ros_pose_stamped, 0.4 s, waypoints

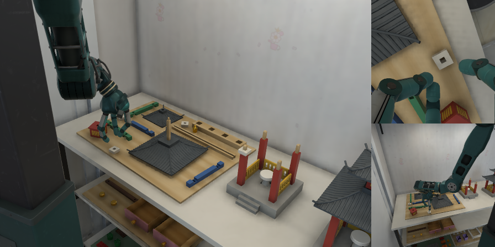R 409 130 79, 0 0 -100, -28 96 0, 26, tips 0 -9 153, 40 23 153, -7 4 153. Base. Camera -465 -523 732, 79 36 -50, 42 -91 2
pose: {position: {x: 0.4093, y: 0.1303, z: 0.0793}, orientation: {x: -0.144, y: 0.990, z: -0.002, w: 0.001}}
gripper: {position: 0.0259}
thumb: {thumb_x: 0.0000, thumb_y: -0.0091, thumb_z: 0.1528}
index: {index_x: 0.0400, index_y: 0.0231, index_z: 0.1528}
middle: {middle_x: -0.0073, middle_y: 0.0042, middle_z: 0.1529}
base: {forward: 0.0000, left: 0.0000, turn_left: 0.000}

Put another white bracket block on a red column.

pose: {position: {x: 0.4065, y: 0.1290, z: 0.0255}, orientation: {x: -0.144, y: 0.990, z: 0.002, w: -0.002}}
gripper: {position: 0.0252}
thumb: {thumb_x: 0.0000, thumb_y: -0.0087, thumb_z: 0.1526}
index: {index_x: 0.0396, index_y: 0.0230, index_z: 0.1528}
middle: {middle_x: -0.0071, middle_y: 0.0040, middle_z: 0.1528}
